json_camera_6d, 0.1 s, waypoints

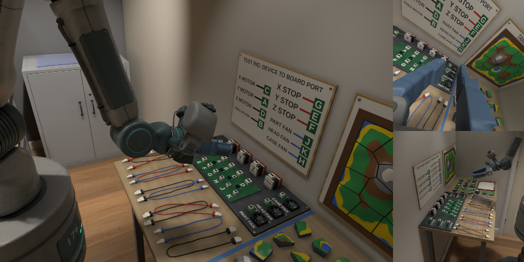R 70 47 665, 80 16 58, 56 15 -81, 29. Base. Camera 628, 5 -87 -49
{"arm": {"position": [0.070, 0.047, 0.665], "rotation": [0.215, -0.976, -0.033, 0.563, 0.152, -0.812], "gripper": 0.029}, "base": [0.000, 0.000, 0.000]}

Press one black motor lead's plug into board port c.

{"arm": {"position": [0.094, 0.088, 0.634], "rotation": [0.326, -0.904, -0.278, 0.310, 0.380, -0.872], "gripper": 0.029}, "base": [0.000, 0.001, 0.000]}
